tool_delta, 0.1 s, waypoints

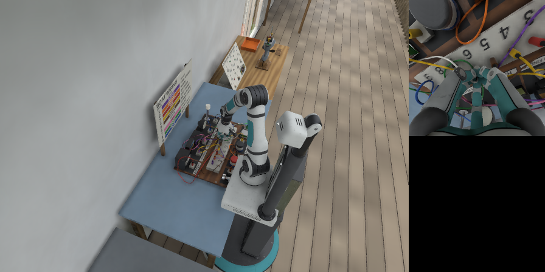R 183 1315 1133, 0 100 0, -96 0 27, 2, tips 0 -8 146, 9 -3 147, 6 8 146, -5 7 147, -8 -3 146. Base. Camera 2196, 3 76 65, 100 -4 0

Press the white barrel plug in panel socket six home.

R501499509500500500498t500513492i482505488m489485488r511484488l517506489 B500500500
